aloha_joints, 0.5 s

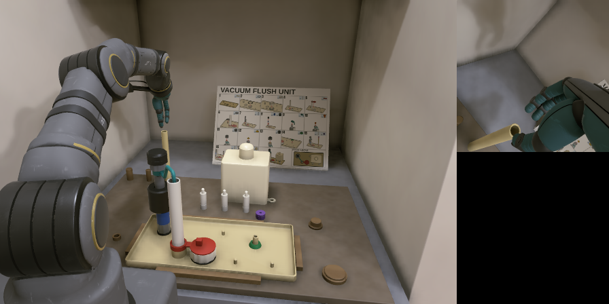R joints -15 56 -20 46 24 44 -12, 701 88 224, -1 0 -100, 99 15 -1, 31, tips 12 18 105, 18 61 106, 3 61 106. Torso joints 574. Base. Camera -222 -237 541, 91 12 -40, 13 -99 0
[-0.260, 0.975, -0.357, 0.807, 0.426, 0.775, -0.215, 0.38, 0.012, 0.018, 0.105, 0.018, 0.061, 0.106, 0.003, 0.061, 0.106, 0.574, 0.000, 0.000, 0.000]

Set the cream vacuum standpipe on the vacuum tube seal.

[-0.264, 0.980, -0.336, 0.892, 0.438, 0.672, -0.245, 0.39, 0.013, 0.017, 0.105, 0.018, 0.062, 0.106, 0.003, 0.061, 0.106, 0.574, 0.000, 0.000, 0.000]
